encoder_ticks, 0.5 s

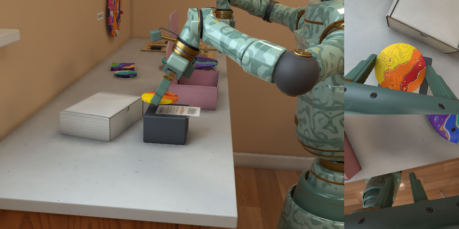R joints 106 74 -76 123 147 -130 98, 413 -338 984, 0 1 -100, -2 -100 -1, 31. L joints 94 61 -69 111 101 -102 78, 578 310 972, 47 1 -88, -2 -100 -2, 95. Torso joints 230. Base. Camera 443 1381 1285, 9 -94 -32, -99 -10 3
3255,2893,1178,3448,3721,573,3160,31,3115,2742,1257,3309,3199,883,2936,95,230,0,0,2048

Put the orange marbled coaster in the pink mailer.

3255,2894,1178,3448,3720,574,3160,31,3190,2588,1172,3437,3235,767,3269,90,230,0,0,2048
